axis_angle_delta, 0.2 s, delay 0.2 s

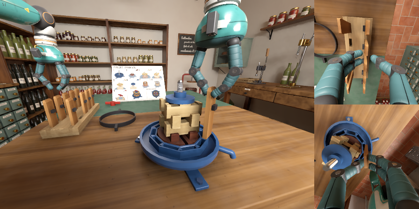R 476 31 197, 0 -3 -100, -30 -95 3, 5, tips 0 -12 145, 12 10 146, -12 10 146. L 454 606 174, -3 3 -100, -60 80 4, 18, tips 0 18 145, 12 -17 147, -12 -17 147. Base. Head 24 17. Camera 193 38 241, 87 39 -30, 41 -91 0

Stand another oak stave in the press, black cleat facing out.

right position: 0.0 0.2 -0.2; rotation: 0.78 -0.24 0.58 0.4; gripper: 0.0; thumb: 0.0 1.4 -0.7; index: 0.0 -1.2 -0.5; middle: 0.0 -1.2 -0.5
left position: 0.0 0.0 -0.2; rotation: -0.06 -1.00 -0.02 0.4; gripper: 1.8; thumb: 0.0 0.0 0.0; index: 0.0 0.1 0.0; middle: 0.0 0.0 -0.1
base: 0.0 0.0 0.0
head: -0.1 0.0
